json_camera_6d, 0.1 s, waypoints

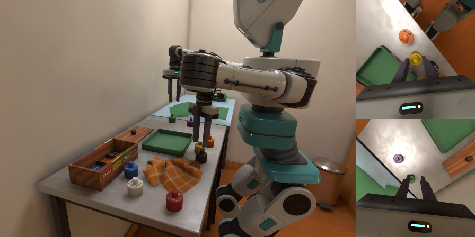R -23 -110 1106, -4 95 31, -91 9 -41, 35. L 95 99 828, -5 95 31, 62 27 -74, 45. Base. Camera 396, 4 -95 -31
{"right": {"position": [-0.023, -0.110, 1.106], "rotation": [0.416, 0.298, -0.859, -0.908, 0.094, -0.408], "gripper": 0.035}, "left": {"position": [0.095, 0.099, 0.828], "rotation": [0.785, -0.158, 0.600, 0.618, 0.271, -0.738], "gripper": 0.045}, "base": [0.000, 0.000, 0.000]}

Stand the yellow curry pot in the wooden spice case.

{"right": {"position": [-0.023, -0.110, 1.106], "rotation": [0.425, 0.294, -0.856, -0.905, 0.098, -0.415], "gripper": 0.035}, "left": {"position": [0.096, 0.098, 0.828], "rotation": [0.789, -0.154, 0.595, 0.613, 0.267, -0.744], "gripper": 0.000}, "base": [0.000, 0.000, 0.000]}
